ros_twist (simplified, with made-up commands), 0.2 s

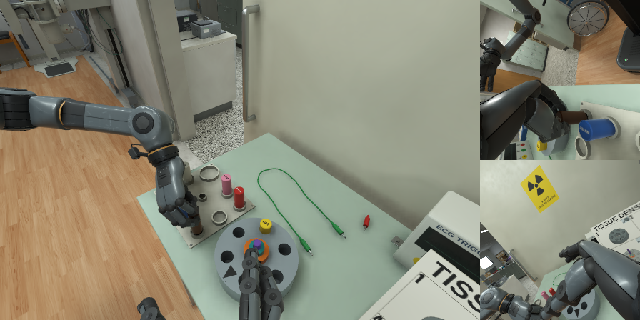R 492 -120 280, 11 95 -29, 99 -9 11, 96, tips 17 -13 122, 29 106 123, 6 107 125, -18 107 121. L 517 123 85, 44 -19 -88, 42 91 2, 19, tips 17 -27 123, 25 -63 124, 6 -61 125, -13 -40 64. Base. Camera 489 -230 554, 29 68 -67, 91 -41 -2

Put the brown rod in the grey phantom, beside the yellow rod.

right_twist: {linear: {x: 0.000, y: 0.000, z: 0.000}, angular: {x: 0.00, y: 0.00, z: 0.00}}
right_gripper: {position: 0.096}
right_thumb: {thumb_x: 0.000, thumb_y: 0.000, thumb_z: 0.000}
right_index: {index_x: 0.000, index_y: 0.000, index_z: 0.000}
right_middle: {middle_x: 0.000, middle_y: 0.000, middle_z: 0.000}
right_ring: {ring_x: 0.000, ring_y: 0.000, ring_z: 0.000}
left_twist: {linear: {x: 0.013, y: -0.009, z: 0.175}, angular: {x: 0.00, y: 0.00, z: 0.00}}
left_gripper: {position: 0.004}
left_thumb: {thumb_x: 0.000, thumb_y: 0.000, thumb_z: 0.000}
left_index: {index_x: 0.000, index_y: 0.000, index_z: 0.000}
left_middle: {middle_x: 0.000, middle_y: 0.005, middle_z: -0.004}
left_ring: {ring_x: 0.000, ring_y: 0.000, ring_z: -0.006}
cmd_vel: {linear: {x: 0.000, y: 0.000}, angular: {z: 0.00}}
